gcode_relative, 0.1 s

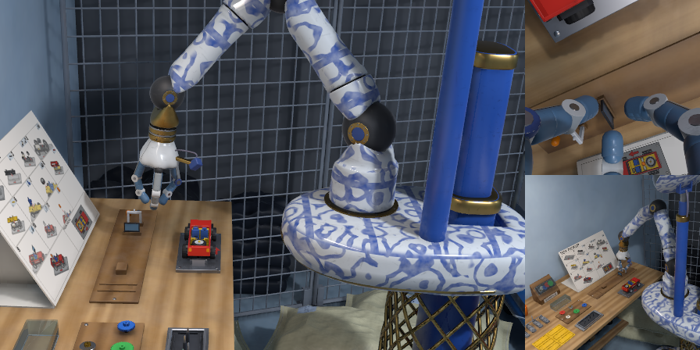R 515 -61 108, 12 1 -99, 79 60 10, 25, tips 0 -21 146, 17 10 146, -18 10 146. Base. Camera 317 1403 765, -3 -93 -37, -100 1 5

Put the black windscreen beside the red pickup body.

G91 G1 X12.0 Y-5.8 Z-4.1 A-0.2 B1.1 C4.0 S12.1
M100 (thumb) 0.0 -11.8 5.5
M100 (index) 13.9 8.6 8.8
M100 (middle) -14.1 7.6 8.1
